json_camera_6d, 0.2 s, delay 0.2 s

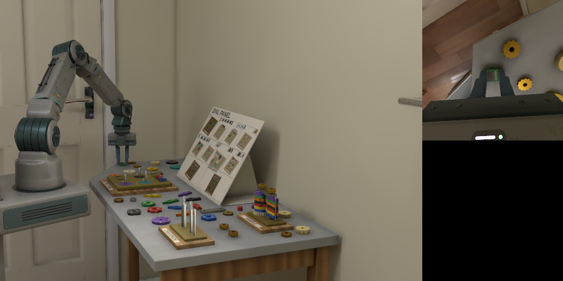R -364 89 2298, -1 98 17, 100 0 4, 21. Base. Camera 513, 1 -98 -18
{"arm": {"position": [-0.364, 0.089, 2.298], "rotation": [-0.035, -0.174, 0.984, 0.999, 0.004, 0.036], "gripper": 0.021}, "base": [0.000, 0.000, 0.000]}

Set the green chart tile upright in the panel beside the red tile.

{"arm": {"position": [-0.360, 0.077, 2.289], "rotation": [-0.040, -0.173, 0.984, 0.999, 0.003, 0.041], "gripper": 0.000}, "base": [0.000, 0.000, 0.000]}
